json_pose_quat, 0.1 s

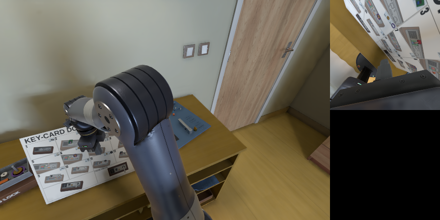R 480 121 200, 0 0 -100, 85 -52 0, 0. Base. Camera 12 107 734, 64 -43 -64, -55 -83 0
{"arm": {"position": [0.480, 0.121, 0.200], "rotation": [0.001, -0.872, -0.489, 0.000], "gripper": 0.000}, "base": [0.000, 0.000, 0.000]}

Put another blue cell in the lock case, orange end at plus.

{"base": [-0.009, -0.056, -0.001]}
